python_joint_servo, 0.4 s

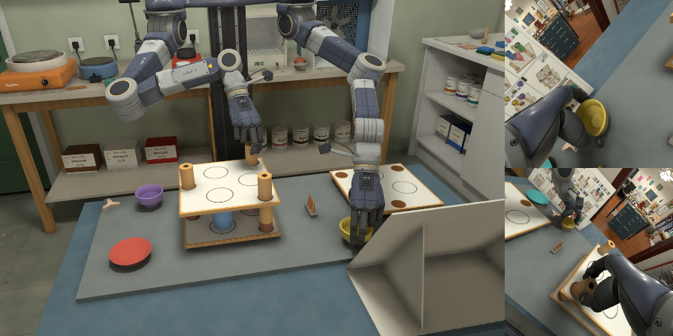R joints 24 63 -88 114 30 -92 72, 426 -8 175, 0 0 -100, 98 18 0, 27, tips 15 25 125, 24 65 126, 7 68 126, -10 43 56, -22 42 51. L joints 30 66 -87 47 72 -39 -2, 683 200 51, 0 -1 -100, -94 34 0, 76, tips 16 -2 125, 23 -94 126, 7 -92 125, -10 -40 66, -22 -39 59. Torso joints 645. Base. Camera 1399 -163 649, -87 14 -48, 17 98 -3
right.servo_j([0.412, 1.104, -1.528, 1.990, 0.522, -1.610, 1.260])
right.gripper.move(0.027)
right.move_thumb(0.015, 0.025, 0.125)
right.move_index(0.024, 0.065, 0.126)
right.move_middle(0.007, 0.068, 0.126)
right.move_ring(-0.010, 0.043, 0.056)
right.move_little(-0.022, 0.042, 0.051)
left.servo_j([0.526, 1.156, -1.510, 0.822, 1.253, -0.687, -0.039])
left.gripper.move(0.076)
left.move_thumb(0.016, -0.002, 0.125)
left.move_index(0.023, -0.094, 0.126)
left.move_middle(0.007, -0.092, 0.125)
left.move_ring(-0.010, -0.040, 0.066)
left.move_little(-0.022, -0.039, 0.059)
torso.move(0.645)
base.move(0.000, 0.000, 0.000)

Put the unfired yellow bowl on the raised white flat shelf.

right.servo_j([0.439, 1.120, -1.521, 2.014, 0.550, -1.607, 1.236])
right.gripper.move(0.047)
right.move_thumb(0.015, 0.013, 0.125)
right.move_index(0.024, 0.080, 0.126)
right.move_middle(0.007, 0.081, 0.125)
right.move_ring(-0.010, 0.043, 0.059)
right.move_little(-0.021, 0.040, 0.053)
left.servo_j([0.528, 1.156, -1.511, 0.824, 1.251, -0.687, -0.036])
left.gripper.move(0.055)
left.move_thumb(0.016, -0.010, 0.124)
left.move_index(0.023, -0.090, 0.125)
left.move_middle(0.007, -0.087, 0.125)
left.move_little(-0.021, -0.039, 0.059)
